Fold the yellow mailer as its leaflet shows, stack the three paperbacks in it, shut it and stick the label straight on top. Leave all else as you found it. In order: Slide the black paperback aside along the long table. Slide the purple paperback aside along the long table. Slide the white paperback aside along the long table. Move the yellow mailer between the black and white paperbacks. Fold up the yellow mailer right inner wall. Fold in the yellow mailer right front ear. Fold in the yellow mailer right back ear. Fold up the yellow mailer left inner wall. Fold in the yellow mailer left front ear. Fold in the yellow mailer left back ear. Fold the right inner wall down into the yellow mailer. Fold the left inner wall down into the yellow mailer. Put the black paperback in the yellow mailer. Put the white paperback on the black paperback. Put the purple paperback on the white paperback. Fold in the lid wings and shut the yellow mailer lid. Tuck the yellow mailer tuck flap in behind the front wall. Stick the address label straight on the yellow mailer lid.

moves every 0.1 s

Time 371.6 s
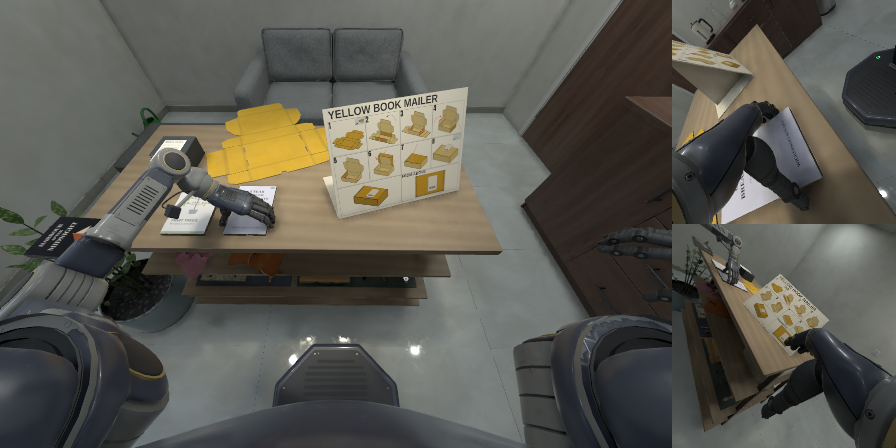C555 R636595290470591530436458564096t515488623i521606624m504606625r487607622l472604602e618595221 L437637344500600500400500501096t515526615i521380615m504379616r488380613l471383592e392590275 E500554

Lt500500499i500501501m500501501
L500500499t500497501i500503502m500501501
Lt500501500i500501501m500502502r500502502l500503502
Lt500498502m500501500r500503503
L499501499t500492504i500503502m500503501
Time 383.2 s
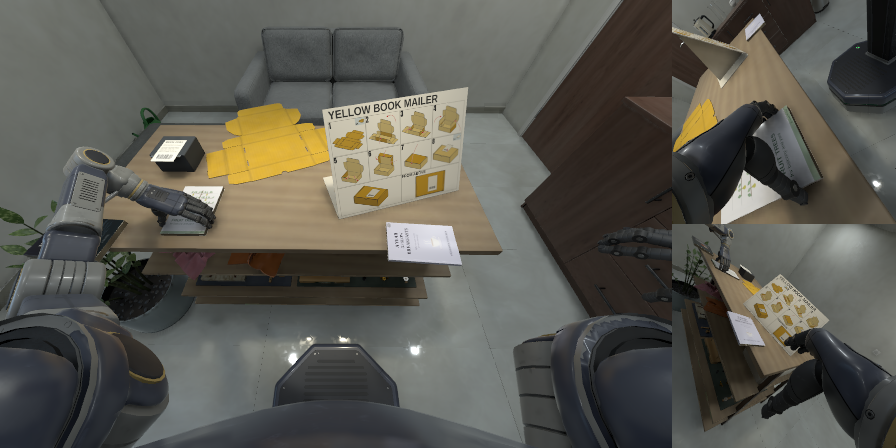C555 R636595290470591530436458564096t515488623i521606624m504606625r487607622l472604602e618595221 L392637344500600500400500501096t515522617i521381615m504381615r487381614l472385594e393589278 E500554

Li500510505m500504503
Lt500487505i500511505m500505503l500503502
Lt500486505i500511505m500505503l500502502
L500501499500499500500t500485505i500511505m500505502l500502501
L506502498500492500500t500484505i500512505m500505502l500502501
L514502497500484500500e497518476
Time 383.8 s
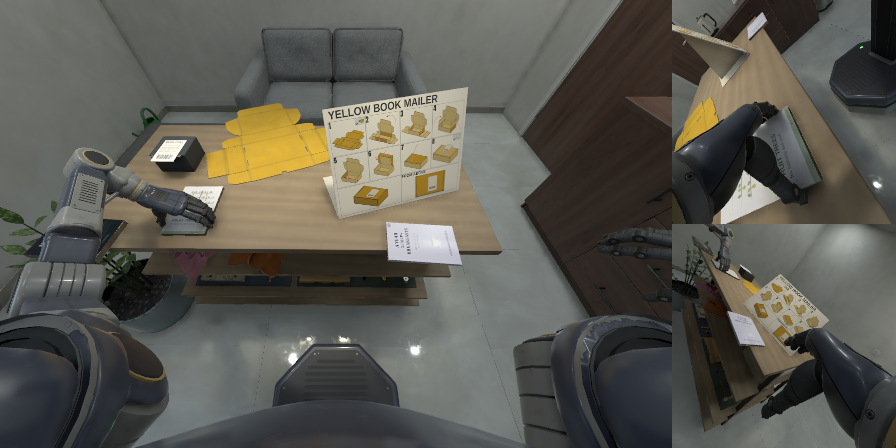C555 R636595290470591530436458564096t515488623i521606624m504606625r487607622l472604602e618595221 L393637344500600500400500496096t514522617i521382616m504382617r487382615l472390598e393590276 E500554

L527502492500478501500
L539503487500475501500
L546503484500474501500
L549503483499474501500
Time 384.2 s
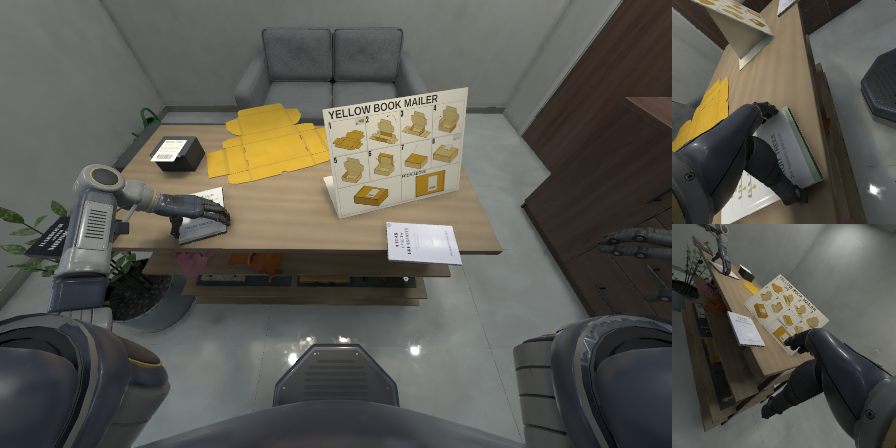C555 R636595290470591530436458564096t515488623i521606624m504606625r487607622l472604602e618595221 L408637339500600501408500461096t515521617i521383616m504382617r487383615l472390598e396605260 E500554

L550503482499474500500e524534466
L551503482499473500500
L550503484499472501500
L547503487499472501500
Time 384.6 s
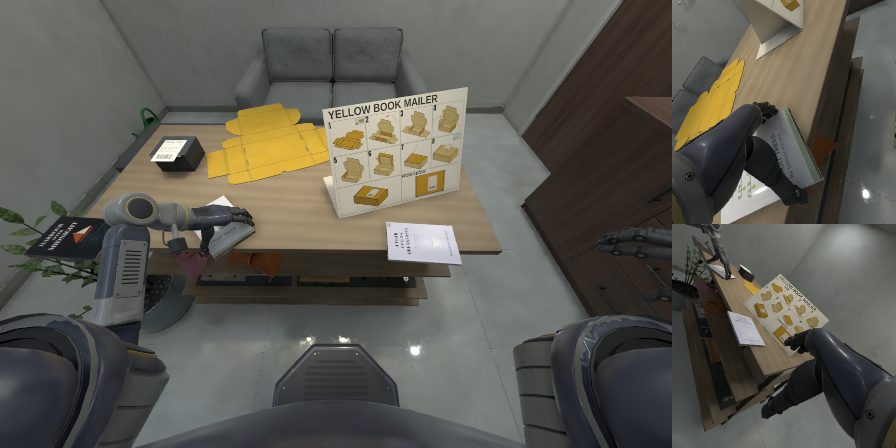C555 R636595290470591530436458564096t515488623i521606624m504606625r487607622l472604602e618595221 L430637333500600501432501427096t515521617i521382616m503382617r487383615l472390598e409620247 E500554

L543503490499471500500
L540502493499471500500
L541502495499473500500
L546502496499475500500
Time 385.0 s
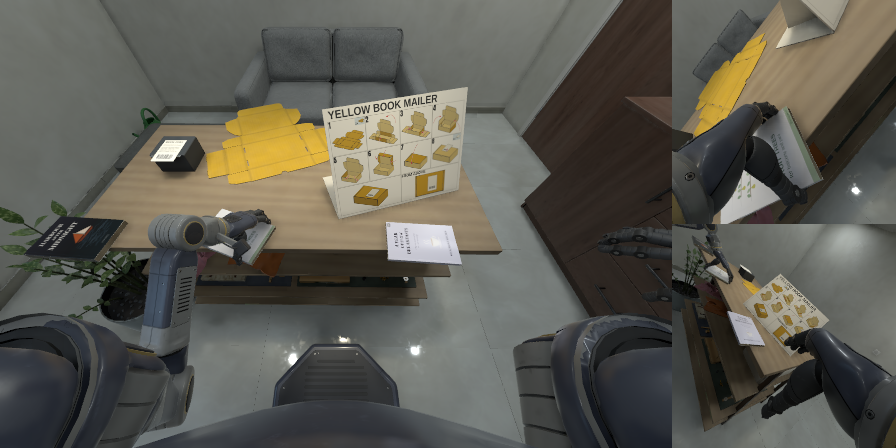C555 R636595290470591530436458564096t515488623i521606624m504606625r487607622l472604602e618595221 L448637330500600501469501405096t514521617i521382616m503382617r487382615l472390598e427629243 E500554

L550502496499482500500e519505508
L552502496499490500500e504500515
L553502496499495500500t502485505i499511505m501505502r501504502e497498523
L553502496499498500500e496496531
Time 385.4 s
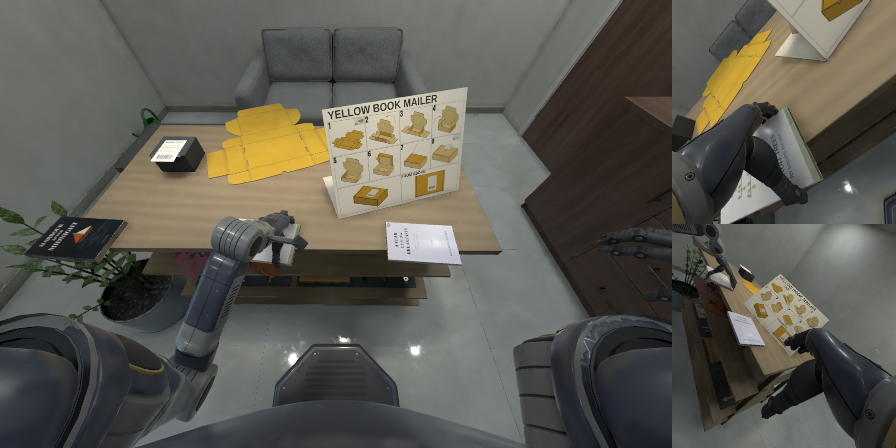C555 R636595290470591530436458564096t515488623i521606624m504606625r487607622l472604602e617595221 L470637329500600501488501401096t515521617i521382616m503382617r487383615l472390598e431630249 E500554

L553502496499499500500e498494538
L553502496499498500500e503492543
L553502496t499485505r501505502e510490545
L553502497499499499500e517488544
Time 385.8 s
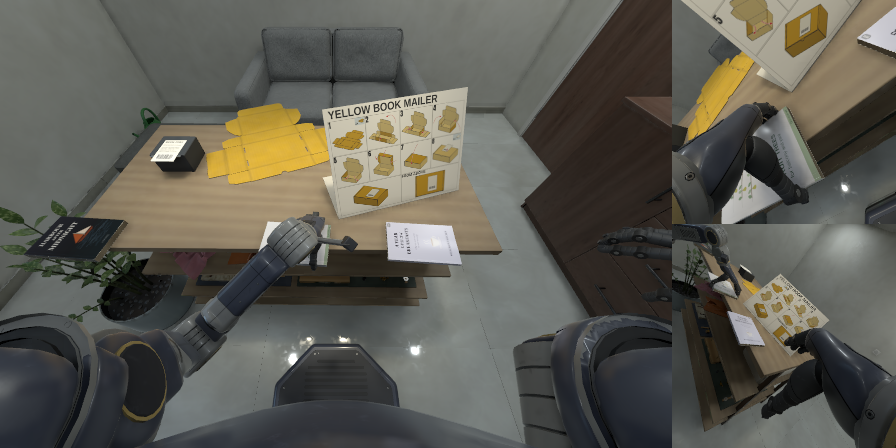C555 R636595290470591530436458564096t515488623i521606624m504606625r487607622l472604602e617595221 L493637328499600501491501400096t516521617i520382617m503382618r487383616l472390598e433626267 E500554

L553502498e523486542
L553502499e529485538
L548502500e531486531
L543502500e529487524
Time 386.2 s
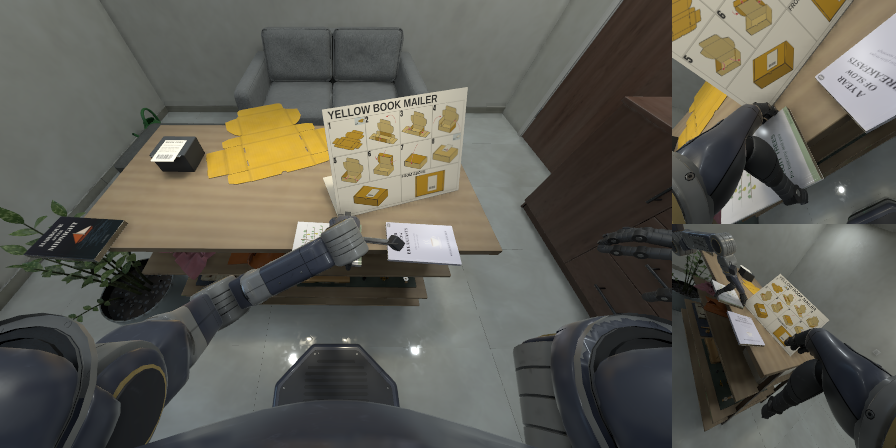C555 R636595290470591530436458564096t515488623i521606624m504606625r487607622l472604602e617595221 L515637328499600501492501400096t515522617i520382617m503382618r487383616l472390598e444620284 E500554

L534502500
L524502500
L514502499
hold
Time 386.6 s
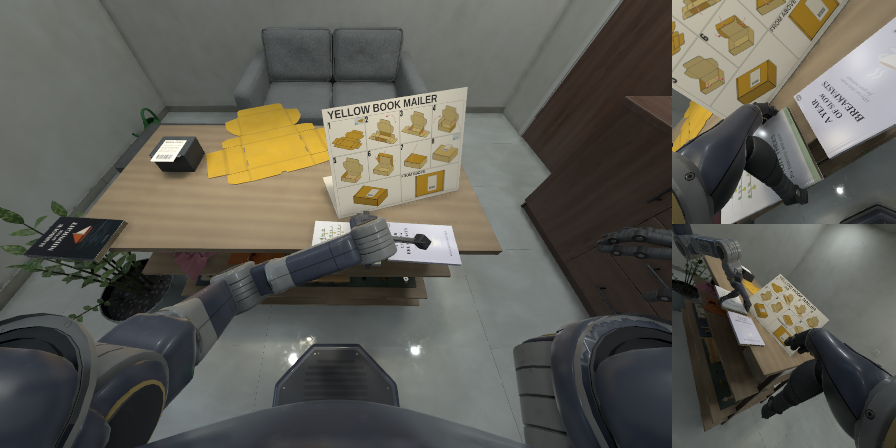C555 R636595290470591530436458564096t515488623i521606624m504606625r487607622l472604602e617595221 L526637329500600501492501400096t515522617i520382617m503382618r487383616l472390598e452616290 E500554

Lt499485505i501511504m502504501r500505502
hold
L499500499500500500500
hold
L500500499
hold
L499499499
hold
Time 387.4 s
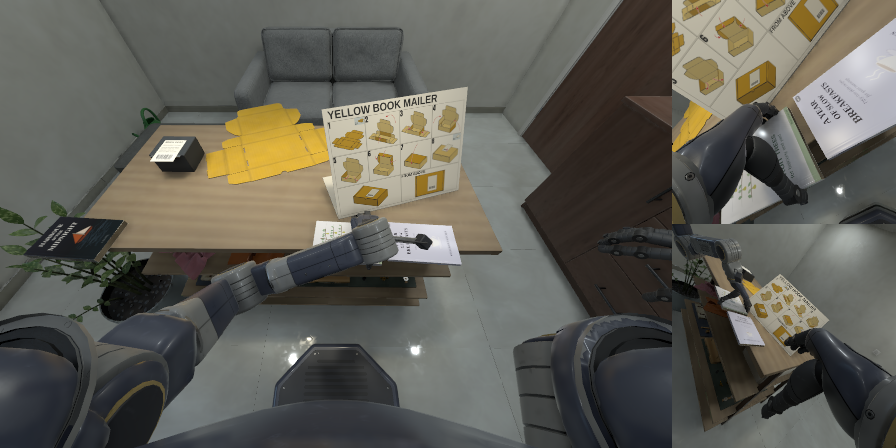C555 R636595290470591530436458564096t515488623i521606624m504606625r487607622l472604602e617595221 L526637329500600501492501400096t515522617i521383617m505383618r487383616l472390598e453616290 E500554

hold
Li500510504m499503501
hold
L499500499t499486505i500509504
L499501499t499487504i500508503
L500502499499500500500t499492503i500505502m500501500r500503501
Lt500499500i500501500m500501500r500501500
L499501499t500501499i500499499m500499499r500499499l500499499
L499500499t500503498i500498498m500498498r500498498l500497498
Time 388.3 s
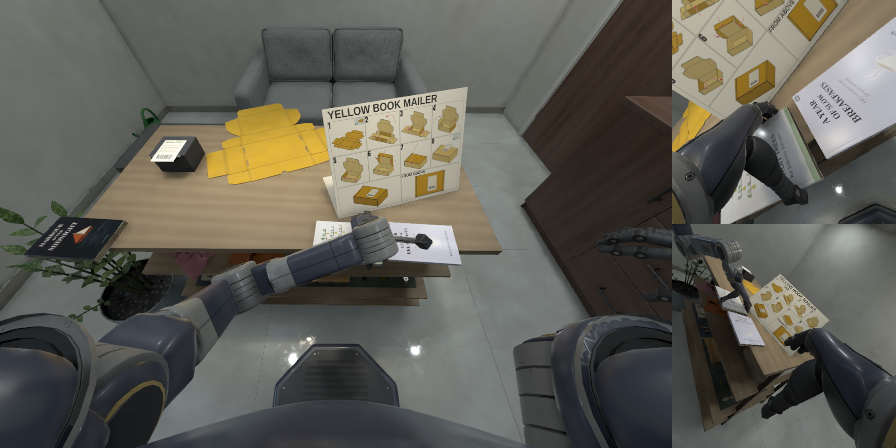C555 R636595290470591530436458564096t515488623i521606624m504606625r487607622l472604602e617595221 L527637329500600500492500400096t515522617i521381616m504382617r487382615l472390598e453616290 E500554

Lt500504498i500497498m500496498r500497498l500496497
Lt497503498m500497498r500497498
Lt500502499i500499500m500499500
Lt501503498r500498498l499494495
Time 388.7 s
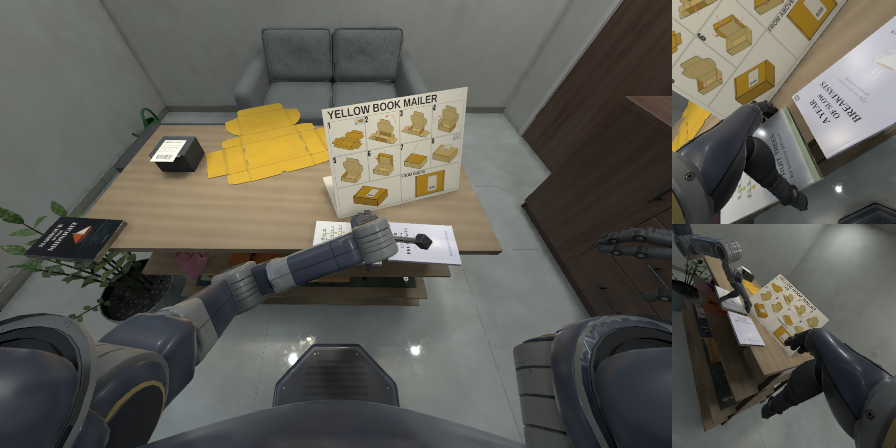C555 R636595290470591530436458564096t515488623i521606624m504606625r487607622l472604602e617595221 L526637328500600500492500400096t513527615i521378614m504378615r487379612l472386595e453616289 E500554

Lt502505497i500498498m500497498r501496497l499493493
L499498500
L500497501t500503497i500495496m500495496r500495496l499496496
L500497502t500503497l499497496
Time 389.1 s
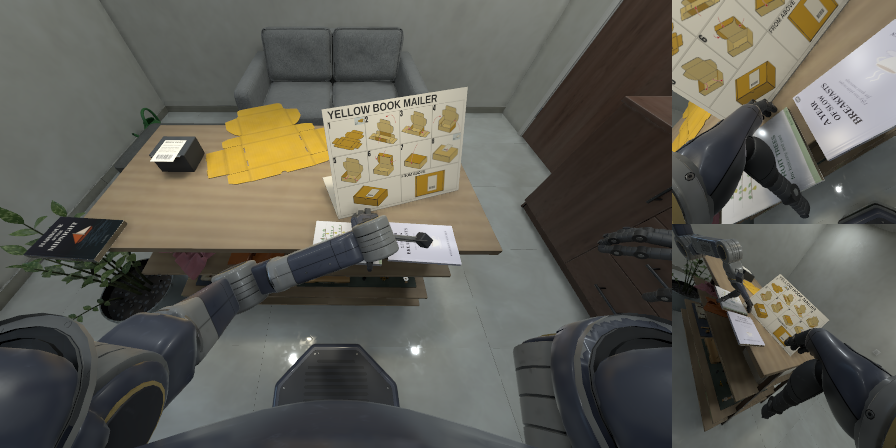C555 R636595290470591530436458564096t515488623i521606624m504606625r487607622l472604602e617595221 L527636329500600500492500400096t515532610i521374611m504374612r487373608l471379589e453616290 E500554

L499494501r500498498l499496496
L499489499
L499483499
L499479499
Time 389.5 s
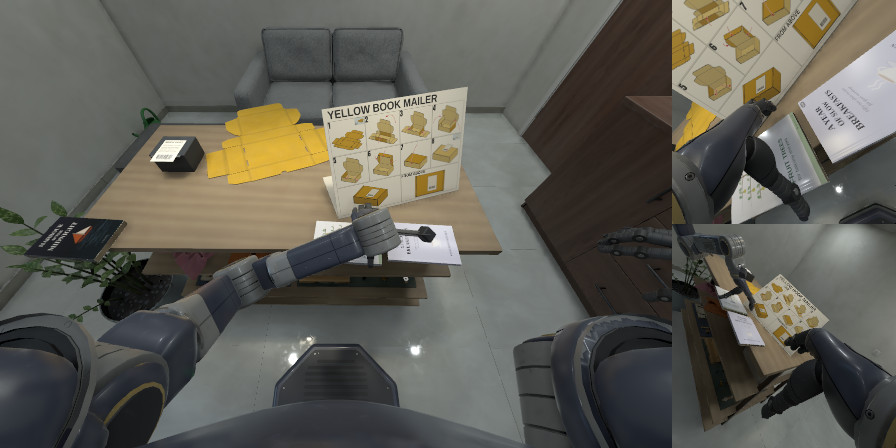C555 R636595290470591530436458564096t515488623i521606624m504606625r487607622l472604602e617595221 L526632329500600500492500400096t515534609i521373610m504373611r487372607l470378587e454614292 E500554

L499477499
L497475500
L494475500501501500500t500495504i500505504m500505504r500505504l501503503
L488478502501502500500t500496503i500503502m500501501
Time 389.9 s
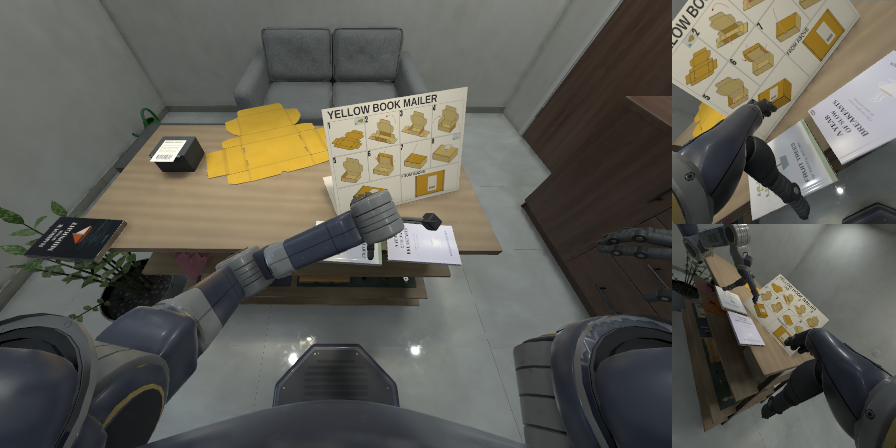C555 R636595290470591530436458564096t515488623i521606624m504606625r487607622l472604602e617595221 L525620330500600501491501400096t515531611i521376612m504375613r487375609l471380590e456610296 E500554

L482482504501503500500t500499501i500503502m500502501r500502502l501503503e488495506
L477488504501503499500t500498502i500505504m500505504r500504504l500503503e482498502
L475492505501503499500t500492505i500511508m500511509r500510507l500506505
L475494505501504500500t500490507i500508506m500510508r500506504
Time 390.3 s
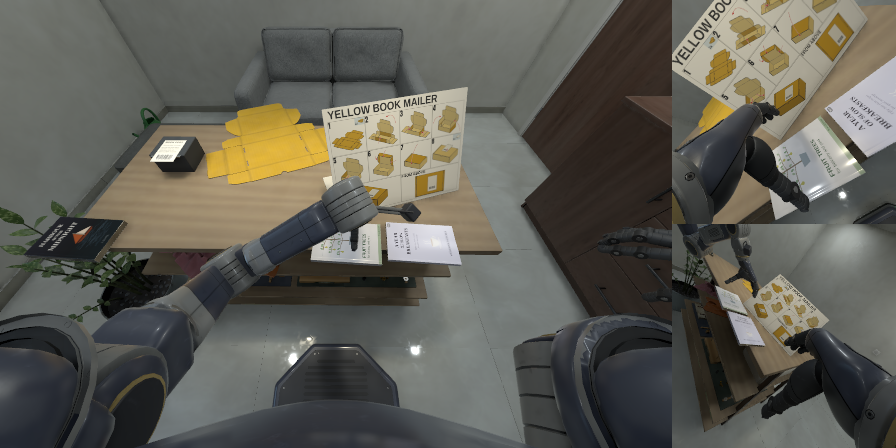C555 R636595290470591530436458564096t515488623i521606624m504606625r487607622l472604602e617595221 L515615332501600502486502401096t515525615i521384618m504382619r488383616l472388597e449610296 E500554

L475495505501504500500t500491505i500506504m500511507r500507504l500505504
L474496505502503500500t500494503i500506503m500506503r500505503l500504503
L474496505502503500500t500495503i500511506m500506503r500512505l500506504
L474495505501504500500t500494504i500505503m500505502r500504503l500505503
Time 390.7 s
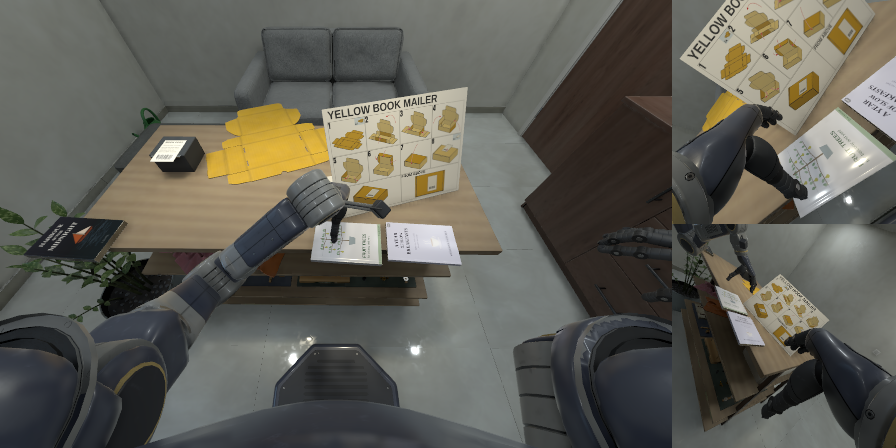C555 R636595290470591530436458564096t515488623i521606624m504606625r487607622l472604602e617595221 L504613335501600505481505402096t515517621i521393623m504392624r488392620l472396602e440613292 E500554

L474495505501504499500t500494503i500509503m500510501r500509502l500504503
L474495506502503499500t500493502i500503501m500505500r500507501l500504502
L474495505502503500500t500488502i500508501m500505500r500512501l500504502
L474495505501504500500t500490501i500506500m500506500r500506500l500504502e482501492
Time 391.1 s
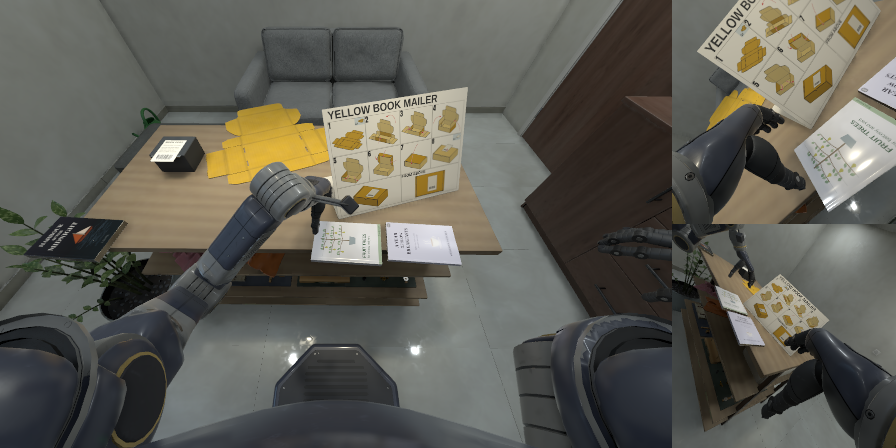C555 R636595290470591530436458564096t515488623i521606624m504606625r487607622l472604602e617595221 L493611337502600507475507403089t515505624i521402625m504400625r488403622l472401605e433615287 E500554

L474496505501504500500t500489500i500512500m500512500r500505500
L474495505501503500500t500495501i500502501m500502501r500504500l500504502
L474495505501503499500t500498500i500502500m500502500r500502500l500499500
L474495506502504499500t500495500i500503500m500505500r500505500l500505502
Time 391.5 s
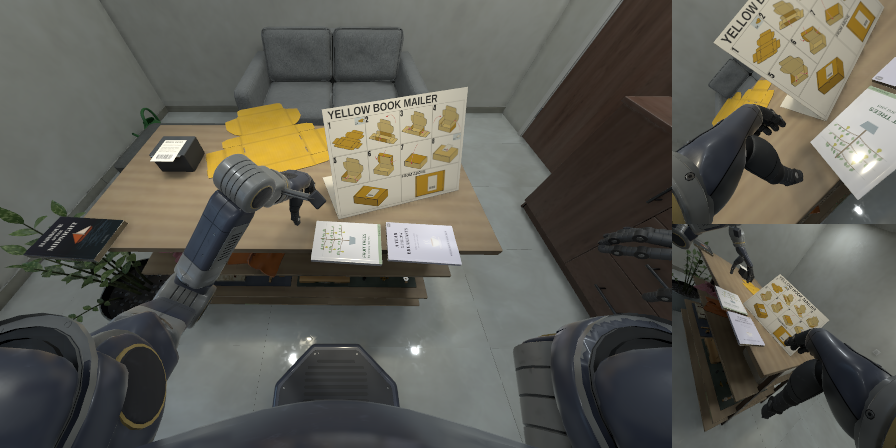C555 R636595290470591530436458564096t515488623i521606624m504606625r487607622l472604602e617595221 L481609340503600508470509405076t515498625i521408626m504407625r488407622l472404607e426616283 E500554

L474496505502504500500t500490500i500509500m500512500r500512500l500511502
L474496505501503500500t500490500i500511500m500512500r500512500l500512502
L475495505501503500500t500490500i501510500m500512500r500512500l500512500
L475495505501504500500t500492500i501510500m500505500r500505500l500504500
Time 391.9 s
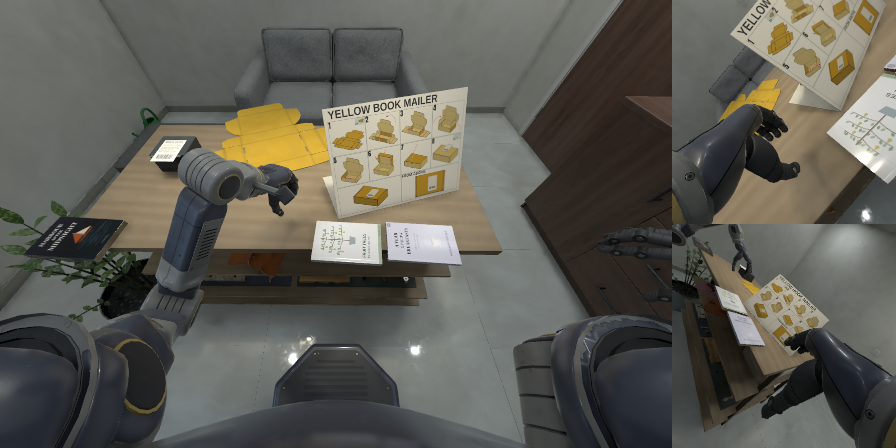C555 R636595290470591530436458564096t515488623i521606624m504606625r487607622l472604602e617595221 L470607343504599510464511407049t515485625i521420626m504422625r488422622l473420609e421617278 E500554

L476496505501504499500t500491500i500511500m500505500r500505500l500505500e488498492
L477496505501503499500t500492500i500506500m500505500r500505500l500505500
L479496504501502500500t500497500i500504500m500505500r500505500
L482497503501502500500i500502500m500502500r500504500l500504500
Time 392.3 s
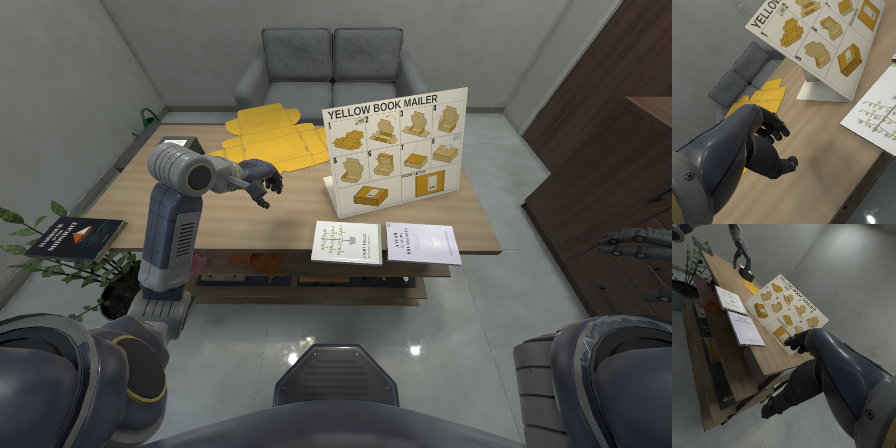C555 R636595290470591530436458564096t515488623i521606624m504606625r487607622l472604602e617595221 L461606345505599511460512409035t515478625i521429626m504427625r488428622l472425609e417616275 E500554

L484497503501502500500t500494499i500505499m500501500
L486497502501502500500t500498500i500501500m500503500
L488498501i500499500
L493499500501501500500
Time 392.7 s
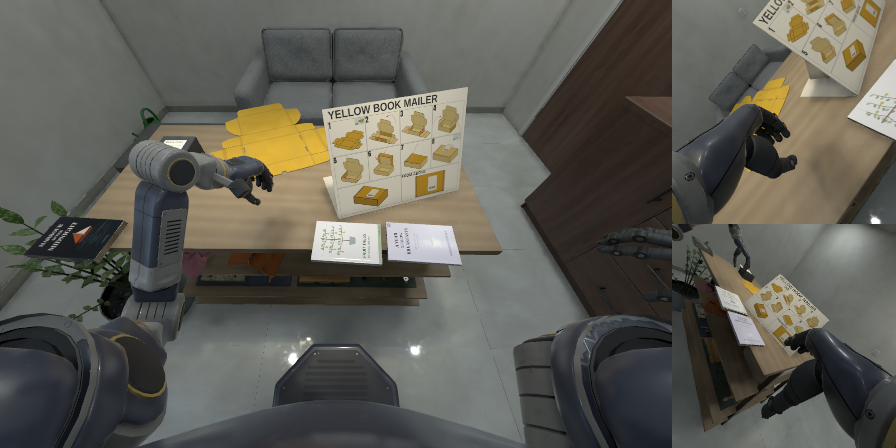C555 R636595290470591530436458564096t515488623i521606624m504606625r487607622l472604602e617595221 L456605347505599512458513410031t515476625i521430626m504430625r488429622l472427609e415616274 E500554

L498499500t500501500
hold
hold
B501502499
B504509497
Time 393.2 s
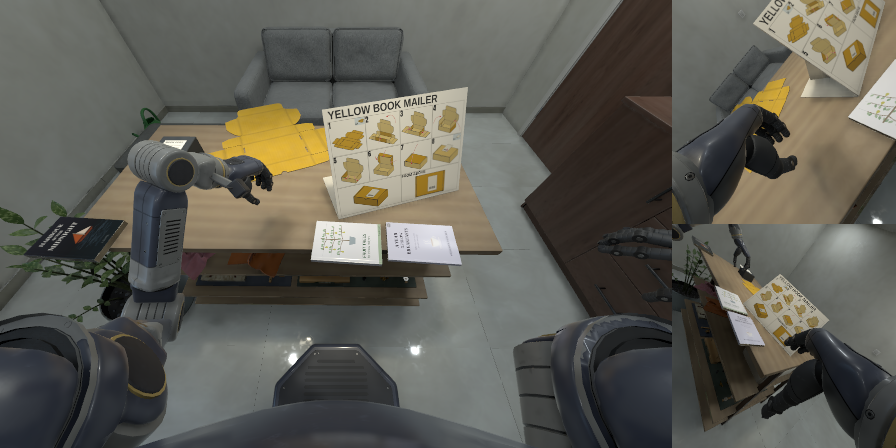C555 R636595290470591530436458564096t515488623i521606624m504606625r487607622l472604602e617595221 L456605347505599513458514411031t515476625i521430626m504430625r488429622l472427609e414616274 E500554

B508519493
B512529489
B516538486
B519546484
